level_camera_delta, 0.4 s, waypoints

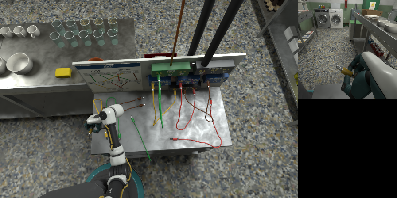R -337 1060 204, -27 81 -52, -94 -11 31, 0, tips 18 37 103, 18 60 108, 7 45 63, -10 43 56, -22 42 51. Base. Camera 2003, -1 93 36, 100 1 0

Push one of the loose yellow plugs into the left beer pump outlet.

R542345508467523527499t502516491i505479485m500500500r500500500l501500500 B500500500
